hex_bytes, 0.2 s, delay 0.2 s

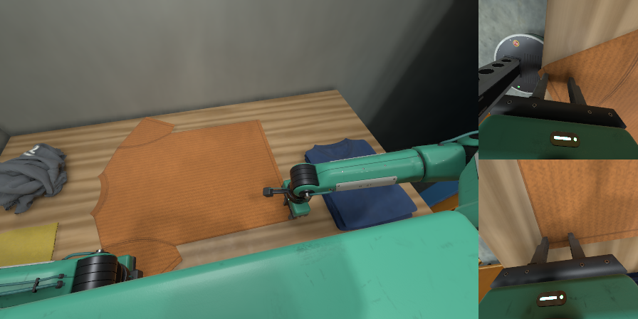R 173 696 280, 0 100 0, -21 -1 98, 40. L -290 694 54, 1 100 0, -22 0 98, 40. Base. Head -12 54. Camera 1511, 0 82 58, 100 0 0

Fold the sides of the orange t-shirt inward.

80980680A800800800B0A8028098198097E3800B06800800800800800
